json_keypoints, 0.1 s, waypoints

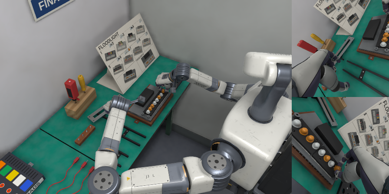R 576 -179 69, 8 -24 -97, 94 34 -1, 4, tips 16 32 124, 16 59 125, 7 44 70, -10 40 62, -21 40 56. L 579 167 142, 0 0 -100, -91 42 0, 44, tips 15 -6 124, 15 -87 125, 6 -43 75, -10 -40 66, -21 -39 59. Base. Camera -15 653 1068, 45 -52 -72, -75 -66 0
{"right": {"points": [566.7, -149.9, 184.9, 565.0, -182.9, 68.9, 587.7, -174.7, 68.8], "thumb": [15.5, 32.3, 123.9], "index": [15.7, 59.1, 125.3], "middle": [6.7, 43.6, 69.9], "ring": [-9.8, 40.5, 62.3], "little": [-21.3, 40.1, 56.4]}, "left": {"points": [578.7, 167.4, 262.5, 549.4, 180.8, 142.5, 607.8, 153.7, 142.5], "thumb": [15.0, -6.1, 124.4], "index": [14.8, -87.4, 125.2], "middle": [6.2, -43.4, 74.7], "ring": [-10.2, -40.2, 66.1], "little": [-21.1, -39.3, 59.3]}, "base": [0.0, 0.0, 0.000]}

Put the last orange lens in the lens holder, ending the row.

{"right": {"points": [565.9, -149.8, 175.9, 567.5, -182.1, 59.9, 586.4, -175.4, 60.1], "thumb": [15.6, 35.9, 123.2], "index": [15.7, 56.6, 124.5], "middle": [6.7, 43.6, 70.0], "ring": [-10.0, 41.4, 61.4], "little": [-21.0, 40.1, 56.5]}, "left": {"points": [579.4, 167.6, 262.8, 550.3, 181.6, 142.8, 608.1, 154.0, 142.7], "thumb": [15.0, -6.5, 123.9], "index": [14.8, -87.5, 125.1], "middle": [6.2, -43.7, 74.5], "ring": [-10.1, -40.3, 66.3], "little": [-21.3, -39.3, 58.7]}, "base": [0.1, -0.4, 0.000]}
